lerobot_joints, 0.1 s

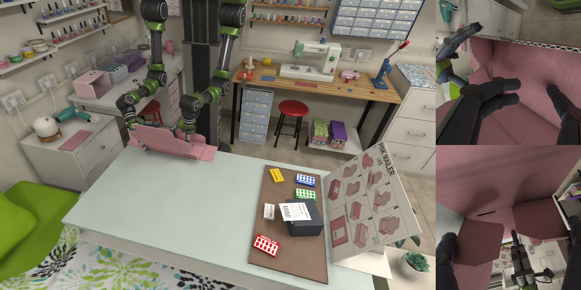R joints 5 6 92 40 -62 -166, 559 -96 350, -4 75 -66, -98 9 16, 126, tips 0 -86 139, 12 90 139, -12 88 140. L joints -12 18 89 3 -106 -79, 557 16 374, -2 -68 -74, 2 74 -68, 42, tips 0 68 145, 12 8 133, -12 9 133. Torso joints 617. Base. Camera 1513 447 1156, -76 -15 -63, -21 98 2
{"right_j1.pos": 4.8, "right_j2.pos": 5.9, "right_j3.pos": 91.7, "right_j4.pos": 40.1, "right_j5.pos": -61.9, "right_j6.pos": -165.9, "right_grip.pos": 100, "right_thumb_x.pos": 0.0, "right_thumb_y.pos": -85.9, "right_thumb_z.pos": 139.3, "right_index_x.pos": 11.5, "right_index_y.pos": 89.6, "right_index_z.pos": 138.6, "right_middle_x.pos": -11.5, "right_middle_y.pos": 87.8, "right_middle_z.pos": 139.5, "left_j1.pos": -12.3, "left_j2.pos": 17.9, "left_j3.pos": 88.6, "left_j4.pos": 2.8, "left_j5.pos": -105.8, "left_j6.pos": -78.5, "left_grip.pos": 34, "left_thumb_x.pos": 0.0, "left_thumb_y.pos": 67.7, "left_thumb_z.pos": 145.2, "left_index_x.pos": 11.5, "left_index_y.pos": 7.8, "left_index_z.pos": 133.3, "left_middle_x.pos": -11.5, "left_middle_y.pos": 8.7, "left_middle_z.pos": 132.8, "t1.pos": 617.1, "forward.pos": 0.0, "left.pos": 0.0, "turn_left.pos": 0.0}

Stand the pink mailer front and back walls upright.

{"right_j1.pos": 4.6, "right_j2.pos": 6.1, "right_j3.pos": 91.3, "right_j4.pos": 40.3, "right_j5.pos": -61.9, "right_j6.pos": -166.1, "right_grip.pos": 100, "right_thumb_x.pos": 0.0, "right_thumb_y.pos": -54.9, "right_thumb_z.pos": 150.4, "right_index_x.pos": 11.5, "right_index_y.pos": 88.5, "right_index_z.pos": 139.3, "right_middle_x.pos": -11.5, "right_middle_y.pos": 85.2, "right_middle_z.pos": 140.8, "left_j1.pos": -11.5, "left_j2.pos": 17.5, "left_j3.pos": 87.4, "left_j4.pos": 4.2, "left_j5.pos": -104.0, "left_j6.pos": -79.2, "left_grip.pos": 51, "left_thumb_x.pos": 0.0, "left_thumb_y.pos": 89.6, "left_thumb_z.pos": 135.5, "left_index_x.pos": 11.5, "left_index_y.pos": 7.1, "left_index_z.pos": 133.4, "left_middle_x.pos": -11.5, "left_middle_y.pos": 8.7, "left_middle_z.pos": 132.1, "t1.pos": 616.1, "forward.pos": -0.1, "left.pos": -0.1, "turn_left.pos": 0.0}
